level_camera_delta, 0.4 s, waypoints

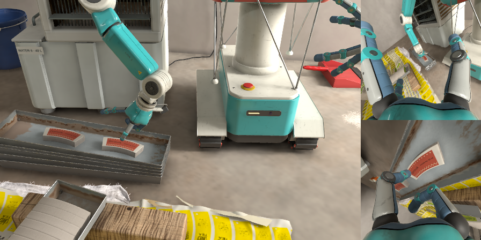R -171 615 864, -49 86 13, -24 1 -97, 56, tips 0 -35 123, -17 0 79, 0 35 124, -96 0 108. L 317 246 692, -83 20 53, 47 -28 84, 126, tips 0 73 123, 96 0 108, 0 -73 123, -96 0 108. Camera 767, 0 55 83, 100 0 0

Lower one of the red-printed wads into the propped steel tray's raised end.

R474569521499496500499t500500500i500500500m500500500r500500500 L500500500500500500500t500500500i500500500r500500500
